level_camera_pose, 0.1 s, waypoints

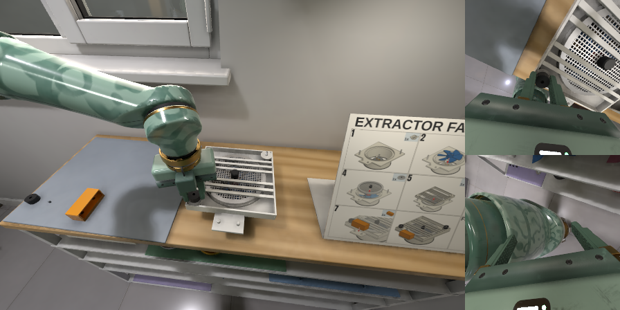R 222 687 -94, -49 83 26, 80 31 51, 110. L -90 345 224, 0 100 2, 98 0 18, 26. Base. Head 7 44. Camera 1248, 0 70 72, 100 0 0
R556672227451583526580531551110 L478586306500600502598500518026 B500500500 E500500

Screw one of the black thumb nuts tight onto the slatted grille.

R556672227451583526580531552110 L478587306500600502596501470000 E495505
